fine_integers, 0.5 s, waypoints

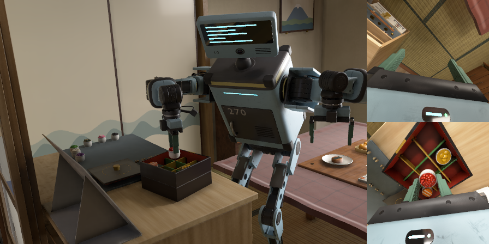R 601 -57 159, -1 -1 -100, 59 80 -1, 43. L 355 446 188, 0 0 -100, -25 97 0, 110. Base. Camera 1615 773 613, -77 -59 -26, -59 80 -6
60098,-5726,15902,-9792,-29754,148,4251,35467,44554,18818,-3919,31130,57,11000,0,0,0

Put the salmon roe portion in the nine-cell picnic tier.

59956,-5750,11088,-9789,-29751,157,3866,35483,44566,18820,-3919,31131,58,11000,8,-6,0
